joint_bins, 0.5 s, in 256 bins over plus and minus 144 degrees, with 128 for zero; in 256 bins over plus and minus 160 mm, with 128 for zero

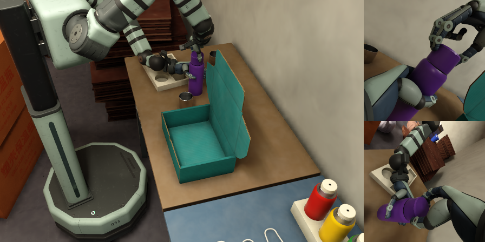R joints 139 15 -3 112 -29 -14 -82, 485 -160 931, 16 -3 -99, 25 97 2, 44, tips 12 11 105, 21 67 105, 6 67 105, -8 36 47. L joints 63 3 49 73 -52 23 -18, 486 -180 846, 5 -100 -4, -100 -5 -2, 38, tips 13 -14 103, 17 -66 104, 4 -63 104, -10 -66 101. Torso joints 715. Base. Camera -126 -1094 1673, 36 61 -71, 87 -50 1

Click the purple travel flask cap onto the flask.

126 128 128 127 128 129 127 92 128 129 128 127 127 128 128 128 128 128 128 128 128 128 128 128 128 128 128 71 128 128 128 128 128 128 128 128 128 128 128 128 128 128 128 128
